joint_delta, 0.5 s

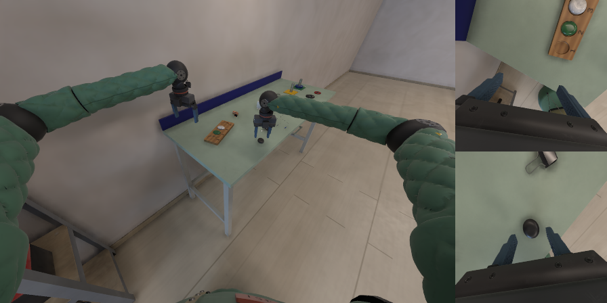R joints 81 42 -87 93 -97 87 -125, 847 -209 47, 0 0 -100, -6 -100 0, 59. L joints 89 42 -84 96 89 -95 27, 835 196 174, 1 0 -100, -44 -90 0, 110. Torso joints 599. Camera 148 -1 564, 74 -1 -68, -2 -100 0

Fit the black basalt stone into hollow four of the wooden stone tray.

R500500500499500500499500 L502511504508505493497500
